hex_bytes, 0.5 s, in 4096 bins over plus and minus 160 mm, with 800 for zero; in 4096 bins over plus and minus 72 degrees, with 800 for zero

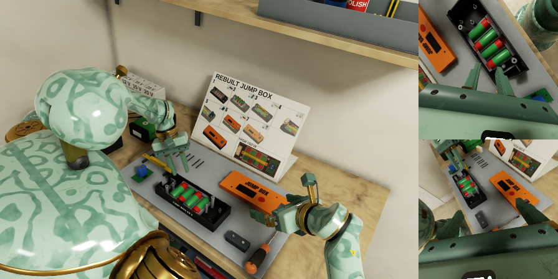R 197 607 514, -39 58 71, 88 1 48, 110. L -60 695 729, 32 92 -25, -95 31 -5, 32. Base. Camera 804, 3 61 79, 100 -5 0

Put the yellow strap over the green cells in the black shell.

8008008008008008000003EBB005E494BA433DEB5C800800800
